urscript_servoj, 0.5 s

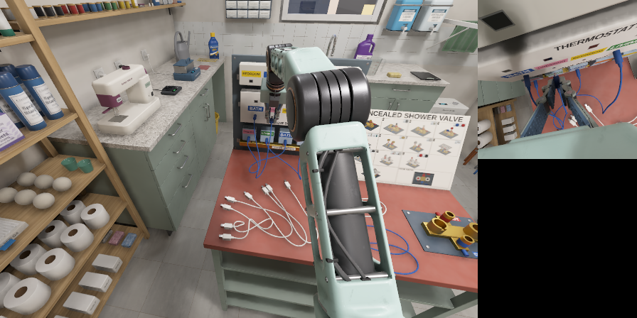R joints -19 41 -11 58 2 56 11, 746 139 240, 43 0 -90, 0 -100 0, 13. Torso joints 370. Base. Camera 3 149 636, 76 13 -64, 17 -99 0
servoj([-0.3260, 0.7224, -0.1895, 1.0128, 0.0384, 0.9829, 0.1962])
rq_move(232)
set_torso([0.370])
set_base([0.000, 0.000, 0.0000])

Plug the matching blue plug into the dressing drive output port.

servoj([-0.2987, 0.8000, -0.1776, 0.8736, 0.0513, 1.0489, 0.1782])
rq_move(243)
set_base([0.000, 0.000, -0.0002])
